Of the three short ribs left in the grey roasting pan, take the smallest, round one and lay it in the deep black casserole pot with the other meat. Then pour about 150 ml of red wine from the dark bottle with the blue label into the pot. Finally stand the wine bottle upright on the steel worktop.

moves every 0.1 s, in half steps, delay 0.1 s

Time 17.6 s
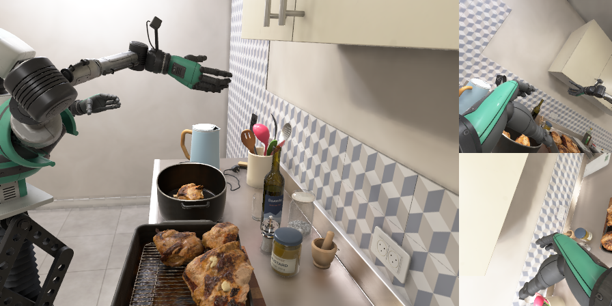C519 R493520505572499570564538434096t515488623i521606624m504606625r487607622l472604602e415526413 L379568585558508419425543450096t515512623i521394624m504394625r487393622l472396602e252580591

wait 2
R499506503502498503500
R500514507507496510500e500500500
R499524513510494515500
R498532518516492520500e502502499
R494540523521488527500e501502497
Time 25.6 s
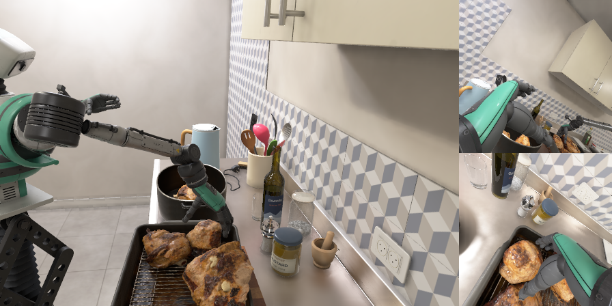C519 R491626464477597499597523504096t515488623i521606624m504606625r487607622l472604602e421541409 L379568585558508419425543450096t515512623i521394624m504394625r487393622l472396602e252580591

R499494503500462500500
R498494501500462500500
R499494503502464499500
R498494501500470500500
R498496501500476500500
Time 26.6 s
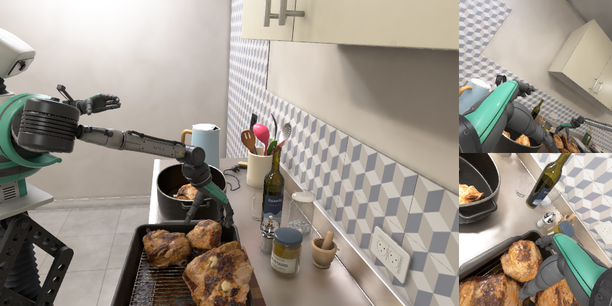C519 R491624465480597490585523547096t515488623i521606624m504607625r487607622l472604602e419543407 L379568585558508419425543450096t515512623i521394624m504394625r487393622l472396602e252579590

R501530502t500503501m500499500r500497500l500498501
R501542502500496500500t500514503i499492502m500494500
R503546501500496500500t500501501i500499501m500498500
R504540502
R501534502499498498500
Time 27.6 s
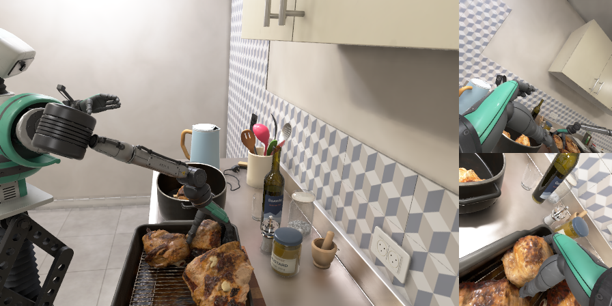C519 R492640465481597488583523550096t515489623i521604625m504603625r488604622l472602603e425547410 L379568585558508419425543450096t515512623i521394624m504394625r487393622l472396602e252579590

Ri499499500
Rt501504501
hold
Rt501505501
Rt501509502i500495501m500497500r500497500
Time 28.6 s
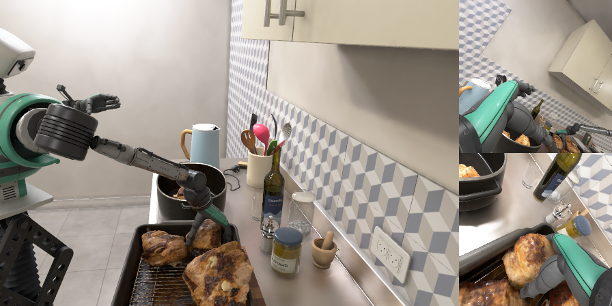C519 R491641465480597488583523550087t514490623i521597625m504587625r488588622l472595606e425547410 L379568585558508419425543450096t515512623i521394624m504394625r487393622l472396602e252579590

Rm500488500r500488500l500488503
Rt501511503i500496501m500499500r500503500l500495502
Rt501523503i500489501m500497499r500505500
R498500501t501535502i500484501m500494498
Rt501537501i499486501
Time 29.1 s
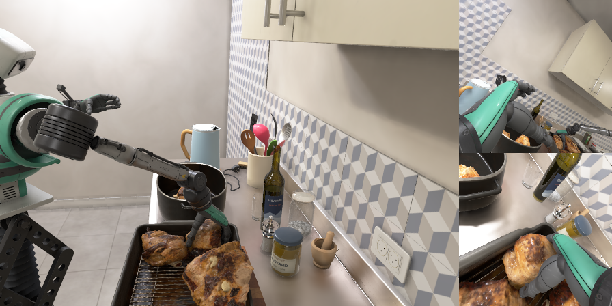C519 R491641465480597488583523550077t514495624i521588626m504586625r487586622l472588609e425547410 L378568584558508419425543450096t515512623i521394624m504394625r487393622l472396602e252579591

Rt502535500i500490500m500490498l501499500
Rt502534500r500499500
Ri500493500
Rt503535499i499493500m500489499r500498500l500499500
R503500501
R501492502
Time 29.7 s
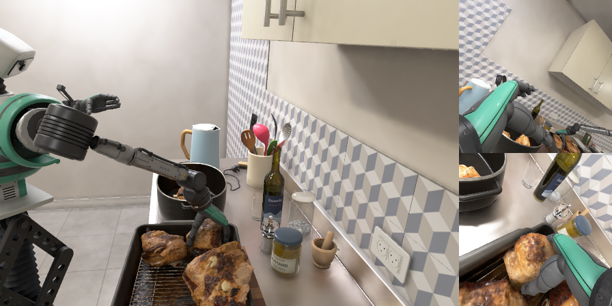C519 R491641465480597488583523550074t514497624i521586626m504586625r487585622l473586609e425547410 L378568584558508419425543450096t515512623i521394624m504394625r487393622l472396602e252579590

R501480502l500499500
R501470502i500492500
R498462501m501488498r500498500
R496452501
R496442501t501529498i500490500m501487498r500498500l500499500
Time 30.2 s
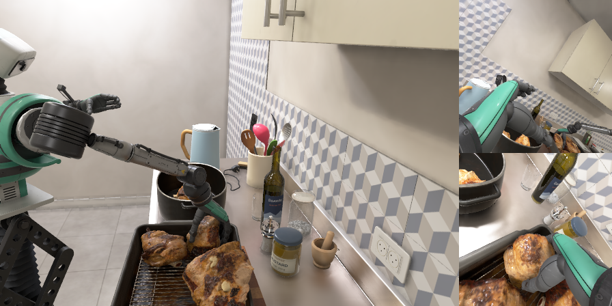C519 R491634465481597489583523550068t515504625i521587626m504587625r487584622l473585609e422544409 L379568584558508419425543450096t515512623i521394624m504394625r487393622l472396602e252579590

R497430499e475492485
R499420498
R498424497
R498436497
R497452499
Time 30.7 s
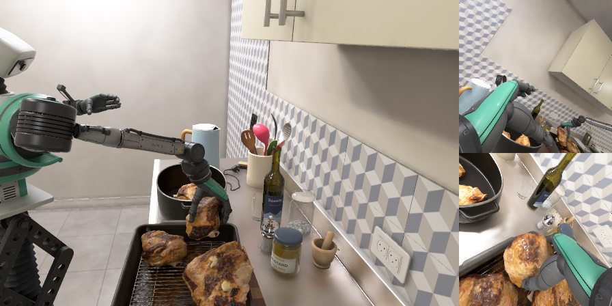C519 R490619464481597489584522550068t516505625i521588626m504587625r487584622l473584609e416542406 L379568584558508419425543450096t515512623i521394624m504394625r487393622l472396602e252579590

R497464499
hold
R500492500
hold
hold
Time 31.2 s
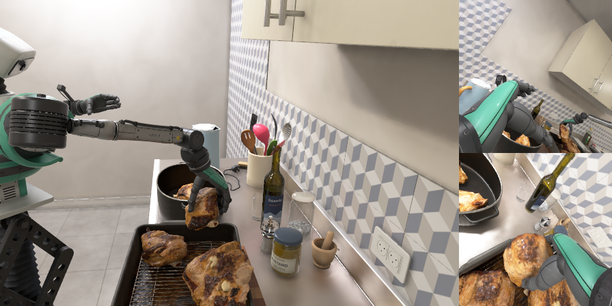C519 R490613464481597489584522550067t516505625i521588626m504586625r487583622l473584609e415541405 L379568584558508419425543450096t515512623i521394624m504394625r487393622l472396602e252579590

Ri500489500m500487499
Rt501524494i500482498m500485499r500495500l499495500
R498504501t501515495i500484497m500483499r500489500l499489500
Rt499486502i500499500m500503501r500494500l499495500
Rl500498500
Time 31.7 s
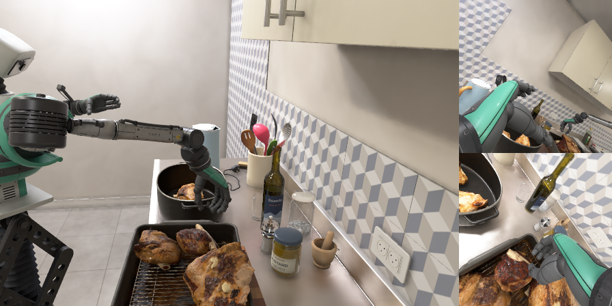C519 R490613464481597489584522550011t517539620i521567624m504563624r487575622l472576609e415541405 L379568585558508419425543450096t515512623i521394624m504394625r487393622l472396602e252579590

hold
hold
hold
hold
Ri500501500
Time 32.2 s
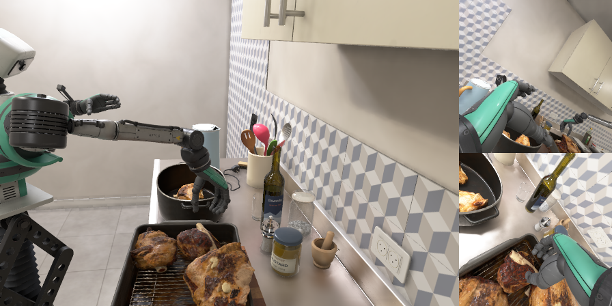C519 R490613464481597489584522550040t515519625i521574626m504574625r487575622l472577609e415541405 L379568585558508419425543450096t515512623i521394624m504394625r487393622l472396602e252579590

Rt500492501i500511499m500505500r500501500
Rt499474499i500527496m500515499r500512500l500505499
Rt499459492i500545487m500540492r500531496l498519496
Rt499458485i500541484m500547485r500540490l497534487
Rt501472485m500533487r501536487l498535482
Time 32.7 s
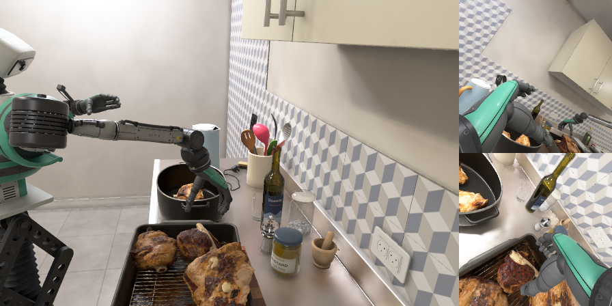C519 R490613464481597489584522550096t514479619i521618615m504612619r487605618l470597605e415541405 L379568585558508419425543450096t515512623i521394624m504394625r487393622l472396602e252579590

Rt499486489i500512492r501522490l499528479
Rt501495494m500507495r500511493
Rt501497496r500507494
R499500498t501503503i500496503m500497503r500496503l502496505
R498504497502496499500t500510509i500490508m500490509r500495504l502494507
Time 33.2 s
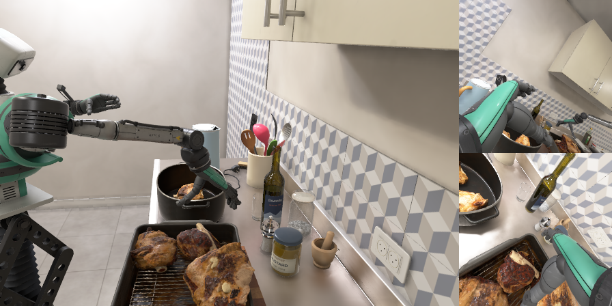C519 R490613464481597489583522550096t515466609i521627609m504627611r488626608l470622588e415541405 L379568585558508419425543450096t515512623i521394624m504394625r487393622l472396602e252579590

R497512495504490495500t500508508i500498502m500501500r500496504l501497504
R494518495505484494500t500509505i500495503m500498500r500497503l501497503
R491522494509480492500t500500499i500497503m500495504r500496503l501496504
R492526491510478490500t500499499m500495504r500496503
R490530490509476489500t500499499i500496503m500496503
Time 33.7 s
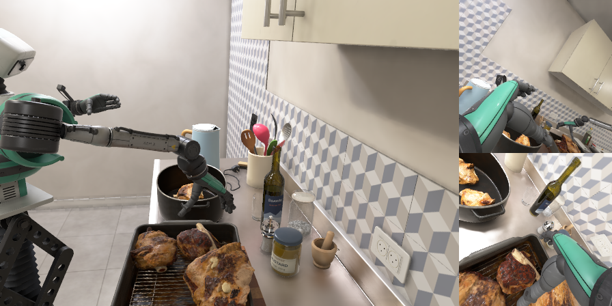C519 R489618463488599492576514563096t515474614i521621615m504621617r488620613l472616594e412544403 L379568585558508419425543450096t515512623i521394624m504394625r487393622l472396602e252579590

R489532488509476489500t500501501m500498502
R489530491509476489500t500502501m500499500
R490526492509480492500t500508504i500494503m500496501
R493520493507482493500t500501500i500500501m500499500
R495514493505488494500t500504502i500499501m500498501
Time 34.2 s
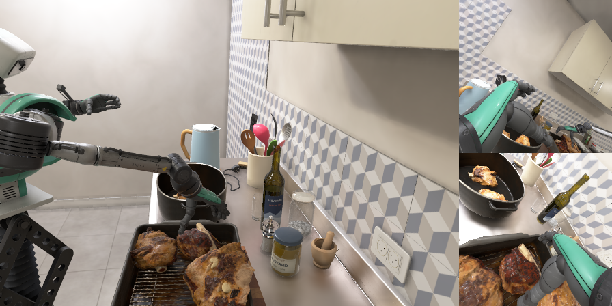C519 R487626461498600498563502578096t515479617i521615618m504617618r488619614l472615594e407550399 L379568585558508419425543450096t515512623i521394624m504394625r487393622l472396602e252579590

R498510497502492496500t500497499i500503499m500501500
R499506498502496499500i500501499m500501500
hold
hold
R500502500
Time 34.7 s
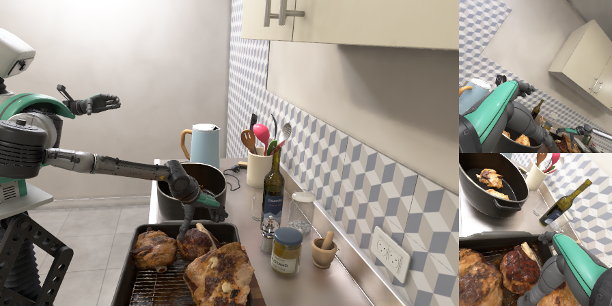C519 R486627460500600500560500580096t515476616i521618617m504618618r488619614l472615594e406552398 L379568585558508419425543450096t515512623i521394624m504394625r487393622l472396602e252579590

R500516500
R500532500
R500542500
R500548500
R500544500
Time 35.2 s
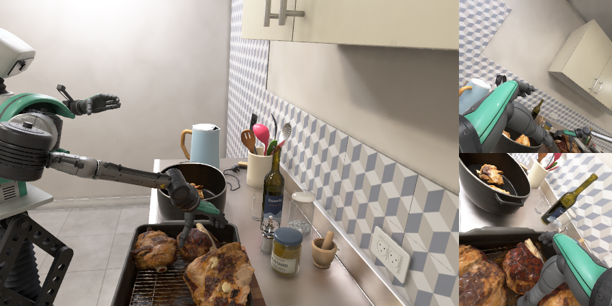C519 R486637460500600500560500580096t515476616i521618617m504618618r488619614l472615594e409554399 L379568585558508419425543450096t515512623i521394624m504394625r487393622l472396602e252579590

R500536500
R498530501
R498526501
R499524498
R499522498
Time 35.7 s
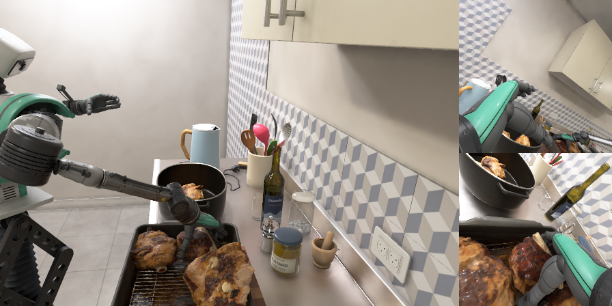C519 R486644460500600500560500580096t515476616i521618617m504618618r488619614l472615594e412556400 L379568585558508419425543450096t515512623i521394624m504394625r487393622l472396602e252579590

R500514500
hold
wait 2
Rt500506504i500495504m500495504r500495504l500495504
Rt500512507i500489507m500489507r500489507l500490508
Ri500487507m500488506r499487507l500489508
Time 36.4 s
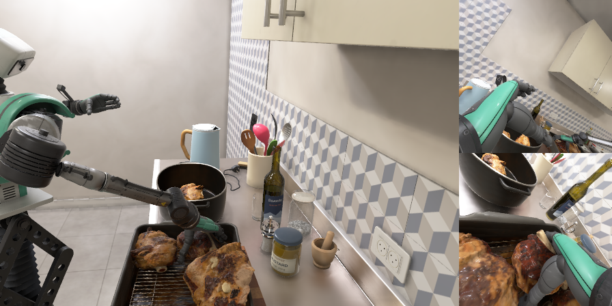C519 R486645461500600500560500580096t515476618i521616619m504613622r488614618l472610598e412556400 L379568585558508419425543450096t515512623i521394624m504394625r487393622l472396602e252579590

Rt500500499i500499500m500487504r499487504l500491506
Rm500488501r500488501l500491505
Rt501501499m500494500r500489500l500492504
Rt500522508i500488505m500498500r500499500l500499500
Rt500533510i500482507m500496501l500502499
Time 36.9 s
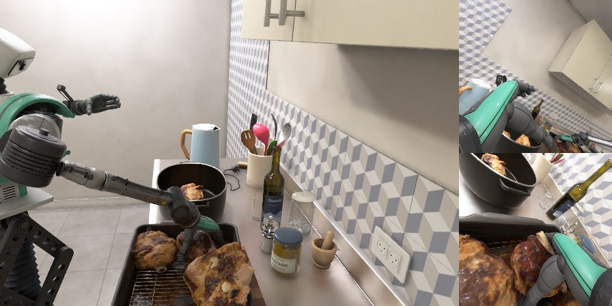C519 R487645461500600500560500580096t516476617i521615619m504601625r487601621l472598606e412556401 L379568585558508419425543450096t515512623i521394624m504394625r487393622l472396602e252579590

Rt500542509i500478507m500493501r501500501
Rt501540507r501495501
Rr501494501
Rt501536505i499484504
hold
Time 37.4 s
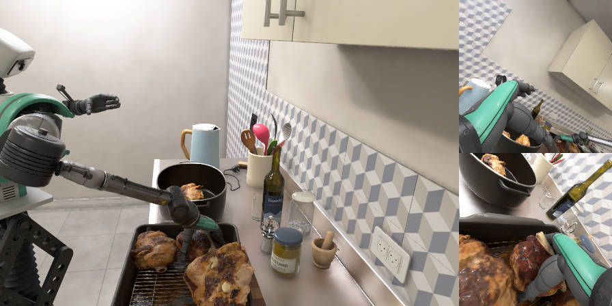C519 R486645461499600500560500580096t515486622i521606623m504601625r487602621l472600605e412556400 L379568585558508419425543450096t515512623i521394624m504394625r487393622l472396602e252579590

Rt500540505i499480505m500489500l500498501
Rl500497501
R500502500i499481505
R501494497r500495501
R501488497
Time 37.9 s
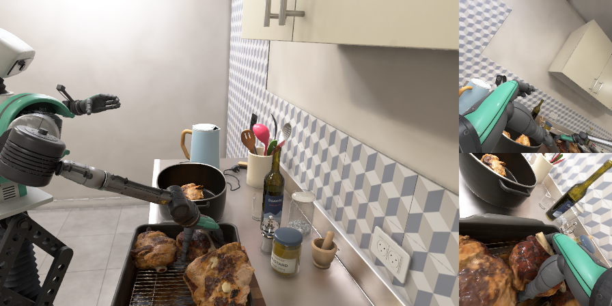C519 R486644461499600500560501580096t516487623i521605624m504599625r487602621l472598605e412556400 L379568585558508419425543450096t515512623i521394624m504394625r487393622l472396602e252579590

R499484498m500491500
R499480498t500540504i499480505m500489500r501495501l501499501
R499474498t500540503l501498502
R500472500
R500472500
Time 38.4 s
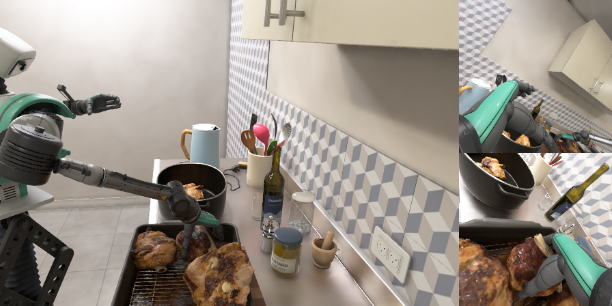C519 R486640461499600500560500580096t516488623i521605624m504598625r487602622l473597606e410554400 L379568585558508419425543450096t515512623i521394624m504394625r487393622l472396602e252579590

R500474500
hold
hold
R500496500
hold
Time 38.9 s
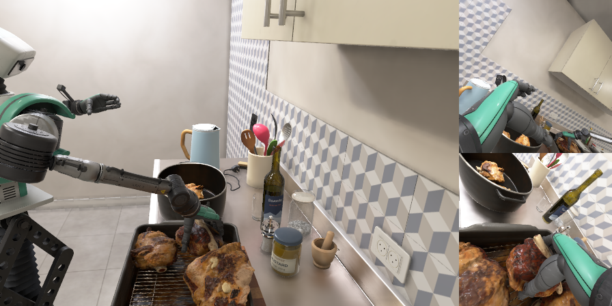C519 R487637460500600500560500580096t516487623i521604625m504598626r487601622l473596606e409554399 L379568584558508419425543450096t515512623i521394624m504394625r487393622l472396602e252579590

R498488501
R497476502
R498462504
R499452506
R499446506
R497446507
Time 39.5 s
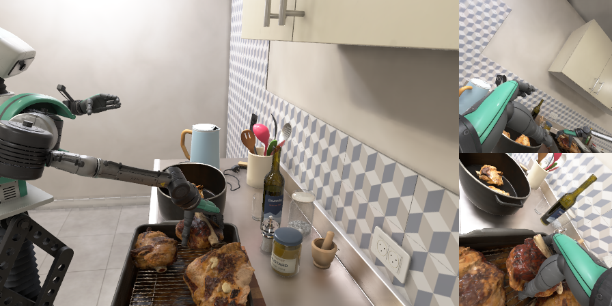C519 R486629461500600500560500580096t516487623i521604625m504598626r487601622l473596606e407551399 L379568584558508419425543450096t515512623i521394624m504394625r487393622l472396602e252579590

R498446504
R499450506
R499458506
R498468504
R498478501
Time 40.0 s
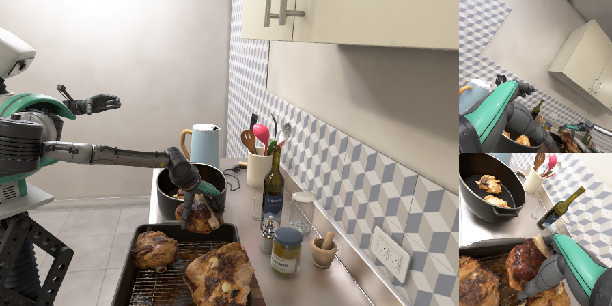C519 R486618462500600500560500580096t516488623i521604625m504598626r487601622l473596606e405549398 L379568584558508419425543450096t515512623i521394624m504394625r487393622l472396602e252579590

hold
hold
hold
R499494516500502500500
R497492531500508500500
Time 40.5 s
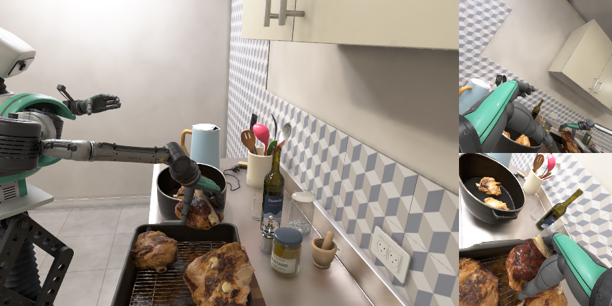C519 R486616463499600500561500579096t516488623i521603625m504598626r487601622l473596606e405549399 L379568584558508419425543450096t515512623i521394624m504394625r487393622l472396602e252579590

R497492546499512498500e521488512
R497494556499514498500e526482516
R497492570500516500500e538480523
R495492581500520500500
R496492593500524500500
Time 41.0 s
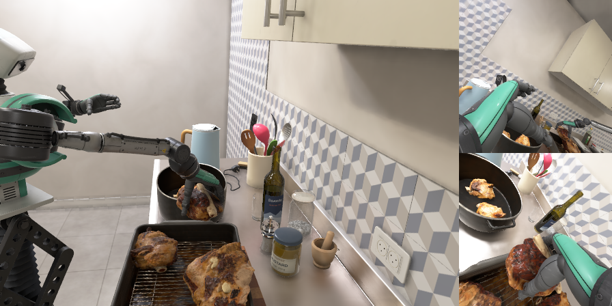C519 R486615477499600500569501572096t516488623i521603625m504598626r487601622l473596606e413544403 L379568584558508419425543450096t515512623i521394624m504394625r487393622l472396602e252579591

R497492597500526500500
R496490600502526499500
R497490602501528497500
R497490602499528498500
R496490600500528500500
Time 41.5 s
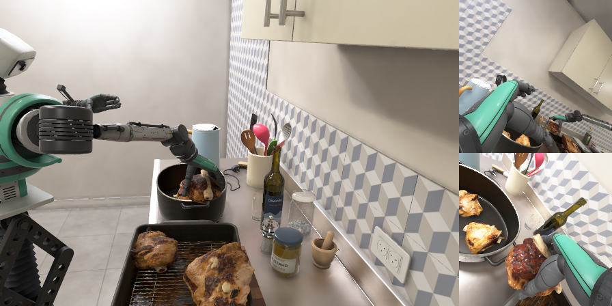C519 R485614502500600500584500554096t516488623i521603625m504598626r487601622l473596606e431549415 L379568585558508419425543450096t515512623i521394624m504394625r487393622l472396602e252580591

R496490600502526499500
R496490600502526499500
R497490602499526498500
R496490600499526498500
R495494598500526500500e540566614
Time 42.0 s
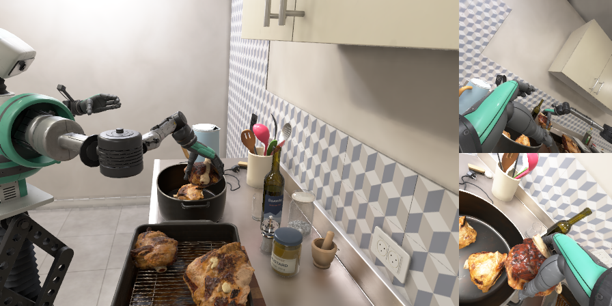C519 R484612531500600500595500530096t516488623i521603625m504598626r487601622l473596606e448569439 L379568585558508419425543450096t515512623i521394624m504394625r487393622l472396602e252580590

R496500596500524500500e528550614
R495512584499518498500e516538601
R495524569499514498500e506532583
R496534554499512498500e501526568
R496542544500508500500
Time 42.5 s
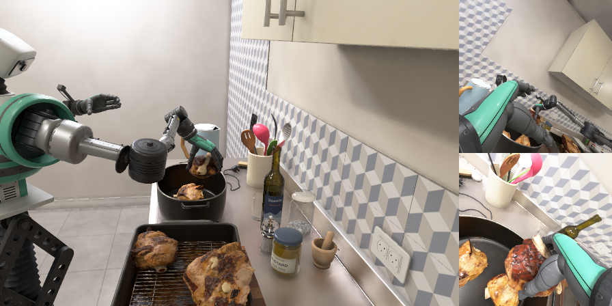C519 R484616551500600500599500515096t516488623i521603625m504598626r487601622l473596606e452580463 L379568585558508419425543450096t515512623i521394624m504394625r487393622l472396602e252580591

R497550534502506499500
R498554526
R496556519
R497554517
R497550514
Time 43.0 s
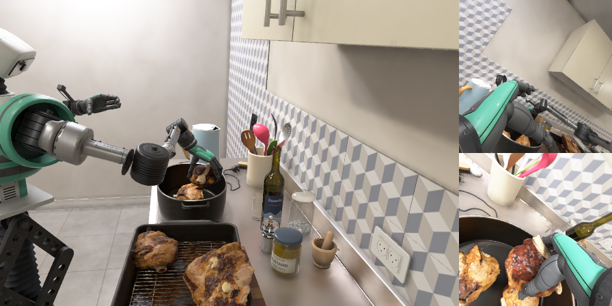C519 R483631559500600500599500511096t516487623i521603625m504598626r487601622l473596606e450586470 L379568585558508419425543450096t515512623i521394624m504394625r487393622l472396602e252580591

R498544511500500500500
R498532508
R497522507
hold
hold
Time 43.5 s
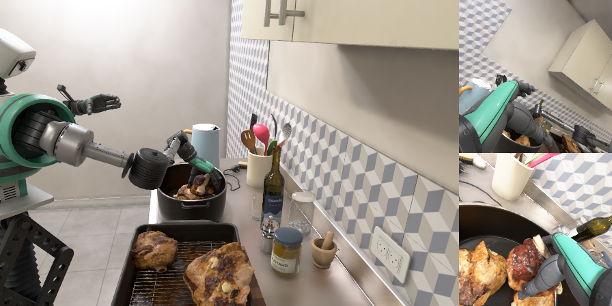C519 R483641561500600500599500511096t516487623i521603625m504598626r487601622l473596606e449589473 L379568585558508419425543450096t515512623i521394624m504394625r487393622l472396602e252580591

R499494498
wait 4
R497494499
hold
hold
hold
R500496500
R500502500
R497506499
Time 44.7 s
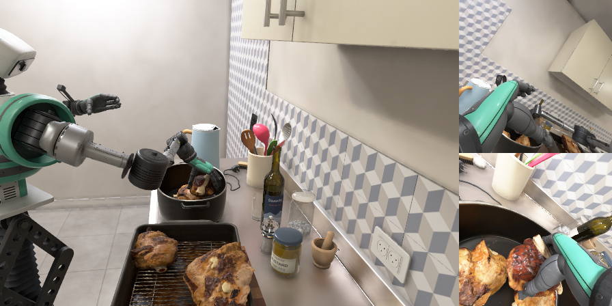C519 R483641561500600500599500511096t516487623i521603625m504598626r487601622l473596606e449590473 L379568585558508419425543450096t515512623i521394624m504394625r487393622l472396602e252580591

R497508499
R499508498
R499508498
R499508498
R497506499e501496502
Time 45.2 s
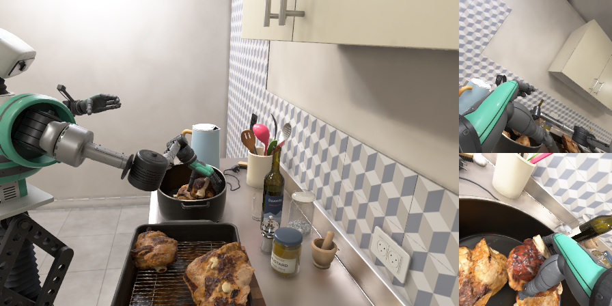C519 R483645561500600500599500511096t516487623i521603625m504598626r487601622l473596606e448591473 L379568585558508419425543450096t515512623i521394624m504394625r487393622l472396602e252580591

R497506499
R500504500
R500508500
R499508498
R499508498
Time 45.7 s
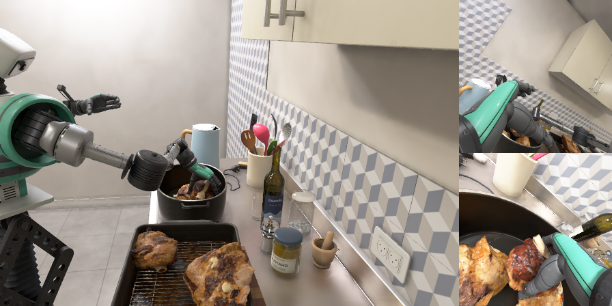C519 R483648561500600500599500511096t516487623i521603625m504598626r487601622l473596606e448591473 L379568585558508419425543450096t515512623i521394624m504394625r487393622l472396602e252580590

R499508498
R499508498
R499510498
R499510498
R499510498
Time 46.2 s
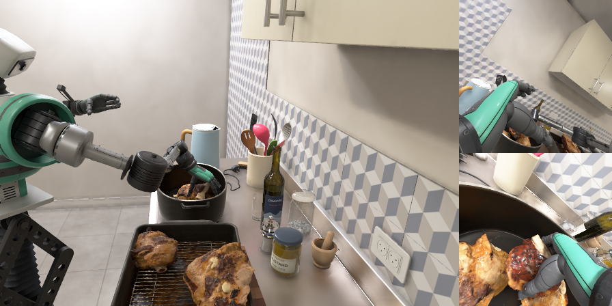C519 R483650561500600500599500511096t516488623i522603625m503597626r487601622l472597606e448592474 L379568585558508419425543450096t515512623i521394624m504394625r487393622l472396602e252580591

R499510498l500498501
R499512498
R499512498
R499510498
R500492500500500500500
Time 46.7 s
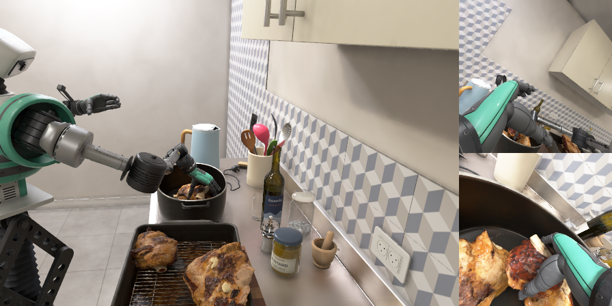C519 R483653561500600500599500511096t516488623i522603625m503596626r487600622l471599605e447593474 L379568585558508419425543450096t515512623i521394624m504394625r487393622l472396602e252580591

Rr500497500
R498494501
hold
Rr501496501
hold
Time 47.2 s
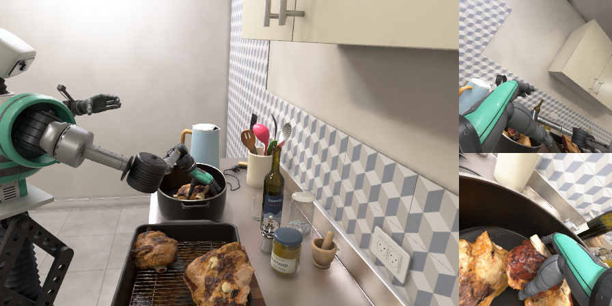C519 R483652561500600499599500511096t516488623i522603625m503596626r487599622l471599605e447593474 L379568585558508419425543450096t515512623i521394624m504394625r487393622l472396602e252580591

R499500498t500537504i499483503m501493500r500497500l501498501
Rt499519504i499494501m501502499r500504499l501504498
Rt499500499i499507496m501513496r500512496l501509495
Rt499493496i499511495m501516496r500514496l500511492
R500496500t499492495i499509495m501514496r500511496l500509493
Ri499506497m500508497r500505498
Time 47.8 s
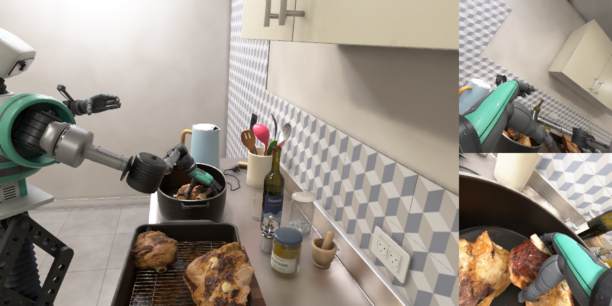C519 R483653561500600499599500511096t515481619i521613620m504614621r487614618l472608599e447593474 L379568585558508419425543450096t515512623i521394624m504394625r487393622l472396602e252579591

Rt500498499i500501499m500502499l500503498
Rr500499500l499503498
Ri500499501m500499500
hold
hold
hold
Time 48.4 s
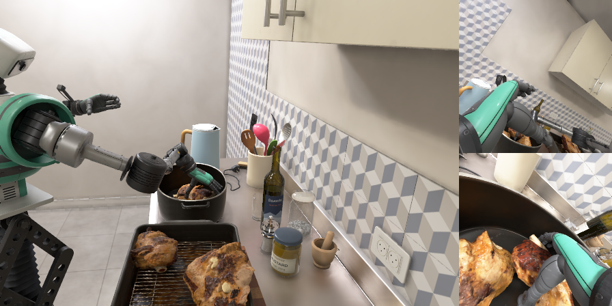C519 R483653561500600500599500511096t515479618i521614620m504615620r487614617l472612597e447593474 L379568585558508419425543450096t515512623i521394624m504394625r487393622l472396602e252580591

hold
hold
R500500500
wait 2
R500484500
R497466499
R494448499
R494438499
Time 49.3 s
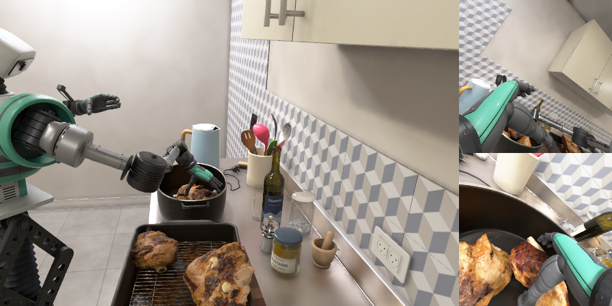C519 R482645561500600500599500511096t515479618i521614620m504615620r487614617l472612597e448591473 L379568585558508419425543450096t515512623i521394624m504394625r487393622l472396602e252580591

R496430498
R494428495
R492420491
R489412484e512466482
R487416463501498502500
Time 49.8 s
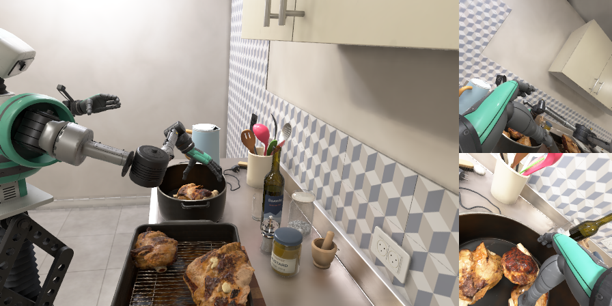C519 R480627559500600500599500511096t515479618i521614620m504615620r487614617l472612597e451585470 L379568585558508419425543450096t515512623i521394624m504394625r487393622l472396602e252580590

R487428439502494503500
R488456413502490506500
R490482395500488507500
R490498388501488509500
R490504388503486508500
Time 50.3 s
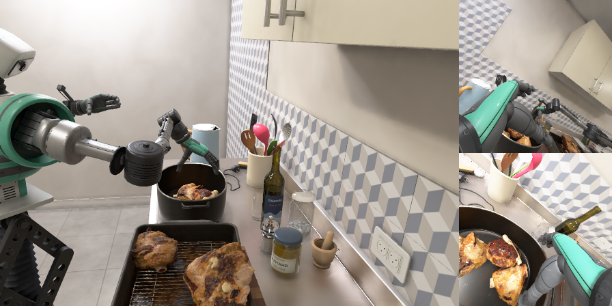C519 R477617537496600501598504519096t515479618i521614620m504615620r487614617l472612597e450574446 L379568584558508419425543450096t515512623i521394624m504394625r487393622l472396602e252580590

R489504389503486508500
R489502389502486506500
R489500389500488507500e429406401
R490502390501488509500
R491502389503488508500
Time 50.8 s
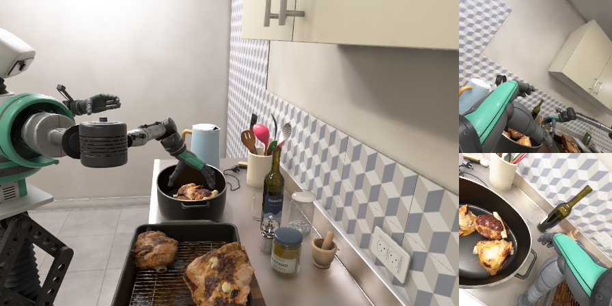C519 R474618508490599502595509531096t515479618i521614620m504615620r487614617l472612597e434551418 L379568585558508419425543450096t515512623i521394624m504394625r487393622l472396602e252579590

R490502388503488508500
R490500388502488506500
R493502391502488506500e406454458
R490504398502488506500e416474466
R488508406502488506500
